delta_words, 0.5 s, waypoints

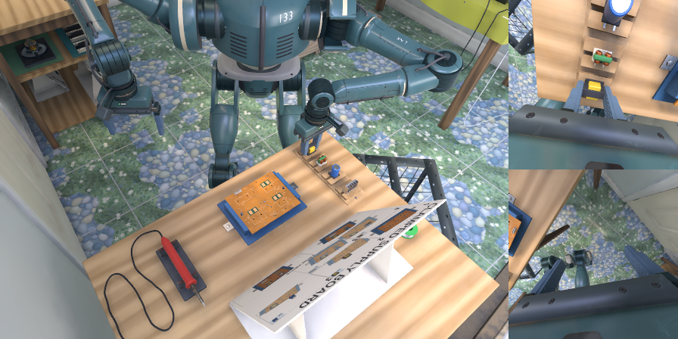R -282 656 618, 0 100 0, -100 0 0, 110. L 180 823 709, 0 100 -1, -81 0 -59, 35. Base. Camera 852, 1 80 60, 100 -1 0

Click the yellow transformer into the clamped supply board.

L left 7 up 31 near 11 tipaway 0 close 12 B500500500
